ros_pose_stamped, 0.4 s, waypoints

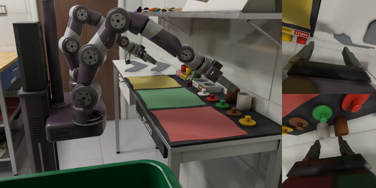R 602 -357 940, 79 -24 -57, 29 96 0, 59. L 483 281 934, 80 17 -58, -21 98 0, 94. Base. Camera 1 -1149 1208, 27 91 -31, 96 -29 0
right_pose: {position: {x: 0.6023, y: -0.3566, z: 0.9397}, orientation: {x: 0.130, y: 0.876, z: -0.070, w: 0.459}}
right_gripper: {position: 0.0594}
left_pose: {position: {x: 0.4831, y: 0.2811, z: 0.9341}, orientation: {x: -0.094, y: 0.883, z: 0.047, w: 0.457}}
left_gripper: {position: 0.0940}
base: {forward: 0.0000, left: 0.0000, turn_left: 0.000}

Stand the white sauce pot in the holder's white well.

right_pose: {position: {x: 0.6027, y: -0.3792, z: 0.9352}, orientation: {x: 0.144, y: 0.873, z: -0.076, w: 0.460}}
left_pose: {position: {x: 0.4828, y: 0.2816, z: 0.9341}, orientation: {x: -0.094, y: 0.883, z: 0.047, w: 0.457}}
